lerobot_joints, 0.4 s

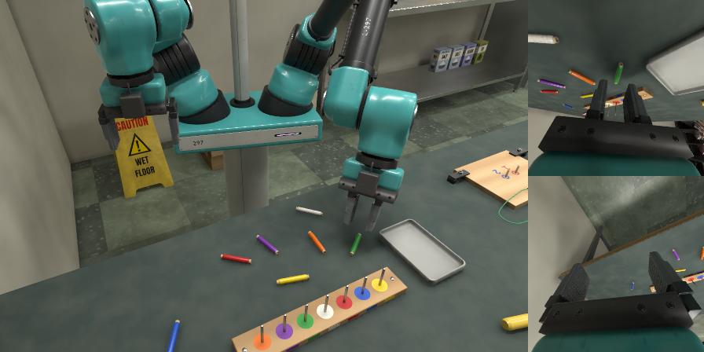R joints -12 22 112 -25 53 28, 553 -236 183, 0 0 -100, 0 100 0, 94. L joints -11 43 103 -25 19 -8, 695 126 53, 31 -25 -92, 62 78 0, 28. Camera 1130 -121 485, -80 13 -58, 17 98 -1
{"right_j1.pos": -12.0, "right_j2.pos": 22.5, "right_j3.pos": 111.8, "right_j4.pos": -24.9, "right_j5.pos": 52.8, "right_j6.pos": 28.4, "right_grip.pos": 100, "left_j1.pos": -11.3, "left_j2.pos": 42.8, "left_j3.pos": 102.7, "left_j4.pos": -25.1, "left_j5.pos": 19.2, "left_j6.pos": -7.8, "left_grip.pos": 30}

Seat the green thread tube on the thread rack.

{"right_j1.pos": -12.0, "right_j2.pos": 22.5, "right_j3.pos": 111.8, "right_j4.pos": -24.9, "right_j5.pos": 52.8, "right_j6.pos": 28.4, "right_grip.pos": 100, "left_j1.pos": -9.7, "left_j2.pos": 45.1, "left_j3.pos": 104.7, "left_j4.pos": -32.8, "left_j5.pos": 15.1, "left_j6.pos": 0.1, "left_grip.pos": 30}
